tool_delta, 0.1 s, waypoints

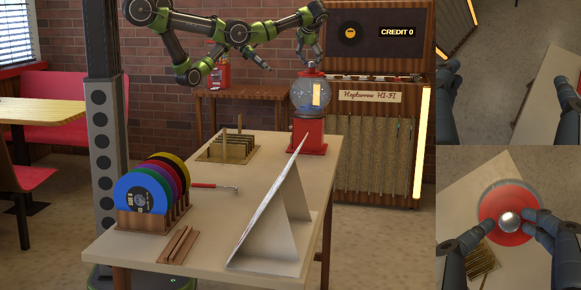R 391 297 2230, 23 94 25, 75 0 -66, 36, tips 0 -27 145, 12 25 146, -12 26 146. L 241 378 2675, 74 67 8, 11 0 -99, 126, tips 0 74 145, 12 -72 147, -12 -72 147. Base. Camera 690, 0 28 96, 100 2 0

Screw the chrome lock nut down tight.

R500501500500500500492t500507500i500493500m500493500 L500500501t500500500i500500500m500500500 B500500499
